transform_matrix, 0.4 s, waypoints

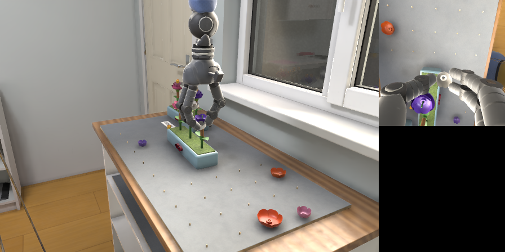R 673 -250 185, 0 0 -100, -100 2 0, 24, tips 0 -22 176, 15 23 178, -15 24 178. Base. Camera 262 -943 469, 44 83 -35, 88 -47 0
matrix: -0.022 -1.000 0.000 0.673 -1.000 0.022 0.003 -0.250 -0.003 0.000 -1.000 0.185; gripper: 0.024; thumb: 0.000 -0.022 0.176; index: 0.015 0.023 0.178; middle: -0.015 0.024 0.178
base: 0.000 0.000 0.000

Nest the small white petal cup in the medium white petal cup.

matrix: 0.019 -1.000 -0.002 0.712 -1.000 -0.019 0.001 -0.132 -0.001 0.002 -1.000 0.244; gripper: 0.009; thumb: 0.000 -0.018 0.175; index: 0.015 0.020 0.177; middle: -0.015 0.022 0.177
